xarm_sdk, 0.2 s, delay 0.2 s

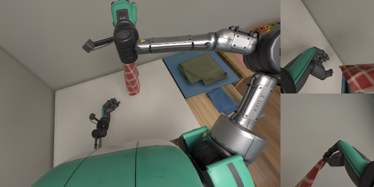R 531 -120 1438, 73 -15 -67, 66 -13 74, 0, tips 15 43 124, 22 51 126, 8 51 125, -13 47 122, -28 49 109. L 486 29 971, 46 -88 -7, -80 -45 39, 36, tips 15 -22 124, 21 -72 125, 4 -74 125, -12 -75 122, -27 -77 109. Base. Camera 45 -62 1714, 51 -8 -86, -30 -95 -9
right.set_servo_cartesian([530.6, -120.2, 1438.0, 132.1, 0.4, 78.5])
right.set_gripper_position(0)
right.move_thumb(15.3, 43.5, 124.3)
right.move_index(22.3, 50.7, 125.8)
right.move_middle(7.9, 51.2, 125.1)
right.move_ring(-12.9, 46.9, 121.7)
right.move_little(-27.9, 48.6, 109.4)
left.set_servo_cartesian([485.8, 29.2, 971.0, 100.6, -66.7, 17.8])
left.set_gripper_position(318)
left.move_thumb(15.2, -22.3, 123.8)
left.move_index(21.1, -72.4, 124.9)
left.move_middle(4.1, -74.0, 124.9)
left.move_ring(-12.4, -74.9, 122.0)
left.move_little(-27.3, -76.6, 109.0)
base.move(0.0, 0.0, 0.0)

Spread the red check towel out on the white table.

right.set_servo_cartesian([530.4, -120.2, 1438.2, 132.1, 0.4, 78.4])
right.set_gripper_position(4)
right.move_thumb(20.8, 83.5, 99.9)
right.move_index(18.3, 24.9, 112.1)
right.move_middle(4.6, 38.3, 118.2)
right.move_ring(-12.9, 46.8, 121.7)
left.set_servo_cartesian([486.7, 22.3, 961.6, 90.3, -52.2, 26.3])
left.set_gripper_position(344)
left.move_thumb(15.5, -19.8, 123.8)
left.move_index(21.1, -73.9, 125.2)
left.move_middle(4.2, -73.8, 125.1)
left.move_ring(-12.4, -74.7, 122.0)
base.move(0.1, 0.1, 0.0)
